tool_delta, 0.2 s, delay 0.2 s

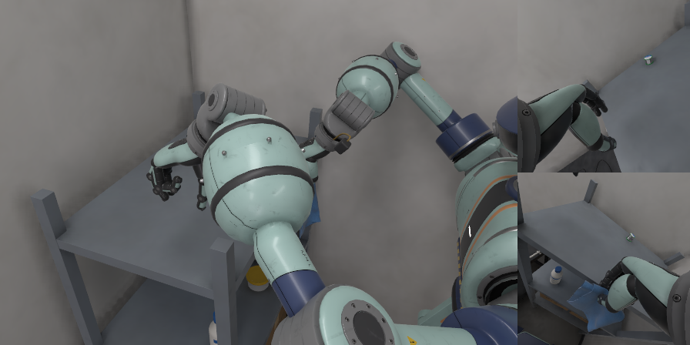R 94 486 708, 9 100 -3, -93 9 36, 0, tips 16 43 122, 23 56 125, 5 54 123, -10 43 56. L -128 388 552, -5 100 3, 91 5 -42, 53, tips 15 -13 125, 24 -80 125, 6 -81 125, -10 -40 66. Camera 911, 0 52 85, 100 0 0

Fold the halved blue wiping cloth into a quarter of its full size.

R500559510495500501500t502520491i498488496m500491495r500500500 L500500500500500500501t500500500i500500500m500500500r500500500
